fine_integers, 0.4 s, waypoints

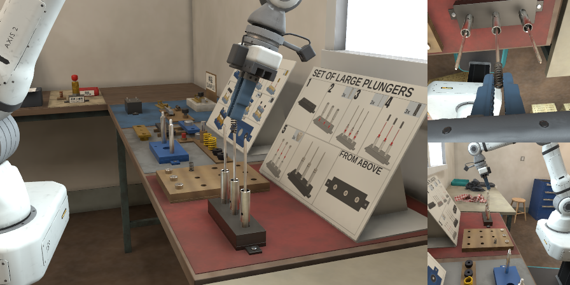R 529 -64 220, -37 -7 -93, 19 -98 0, 11. Camera 403 -899 392, 10 96 -26, 99 -11 -2
52932,-6415,22014,30350,2885,-5978,1075

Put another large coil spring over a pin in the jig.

53013,-6408,15325,30350,2889,-5944,0
